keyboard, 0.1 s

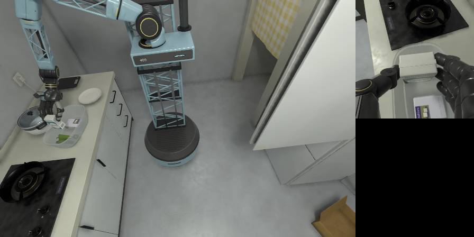R -848 758 665, -11 75 -65, -96 9 26, 58, tips 0 -34 178, 30 42 181, 0 47 181, -30 58 178. Camera 976, -6 78 62, 100 8 0

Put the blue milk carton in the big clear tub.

> a1 f17 w7 x15
